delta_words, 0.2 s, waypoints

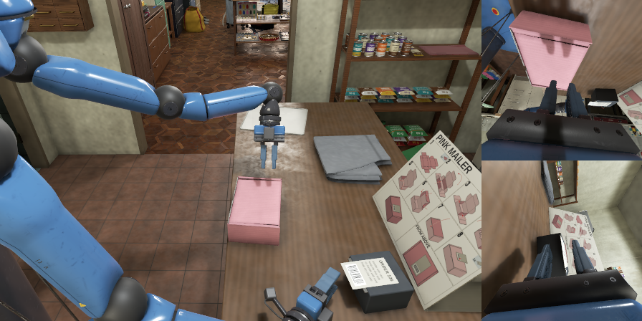R 201 694 502, 65 0 76, 0 -100 0, 40. L 75 610 867, -5 83 -56, 99 -3 -12, 22. Base. Camera 1571, -1 56 83, 100 2 0

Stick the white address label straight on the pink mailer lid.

R right 11 away 3 open 1 L right 0 B500500500
